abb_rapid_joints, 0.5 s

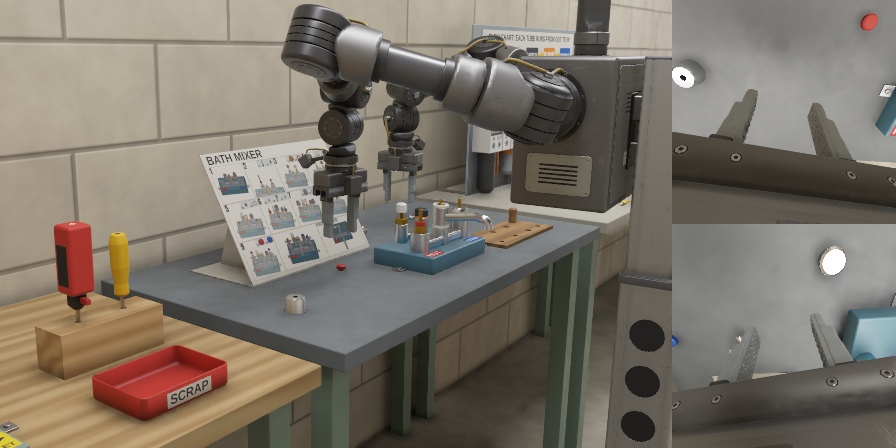R joints 104 26 -119 87 -68 14 56, 583 -248 926, 0 0 -100, -100 -7 0, 56. L joints 112 35 -118 120 -68 8 -20, 461 244 950, 0 -1 -100, -23 -97 1, 56. Torso joints 726. Base. Camera -346 1535 1304, 52 -82 -22, -84 -54 1
T_ROB_R: MoveAbsJ [104.5,25.7,-118.8,86.6,-68.5,14.1,56.3], vmax, fine, tool0;
T_ROB_R: g_MoveTo 56.1;
T_ROB_L: MoveAbsJ [111.6,34.5,-118.1,120.1,-67.5,7.5,-20.4], vmax, fine, tool0;
T_ROB_L: g_MoveTo 56.5;
Set_torso [726.3];
Set_base [0.0,0.0,0.0];

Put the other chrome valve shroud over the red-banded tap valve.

T_ROB_R: MoveAbsJ [105.3,33.2,-124.3,78.7,-67.1,17.3,41.1], vmax, fine, tool0;
T_ROB_L: MoveAbsJ [111.1,47.6,-124.1,117.1,-67.1,4.3,-37.0], vmax, fine, tool0;
Set_base [-0.1,0.0,0.0];
